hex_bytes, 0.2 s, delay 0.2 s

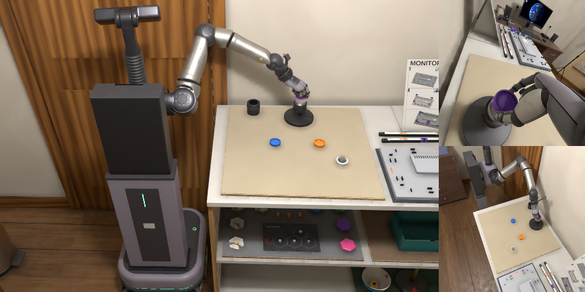R 313 1036 1552, 22 94 28, 78 0 -63, 26, tips 13 12 105, 13 64 105, 5 38 52, -9 36 47. Base. Camera 1174, -2 64 76, 100 3 0

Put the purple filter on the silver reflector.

8047F87EF8008008009908017D18027FF81F801800800800800800800800800800
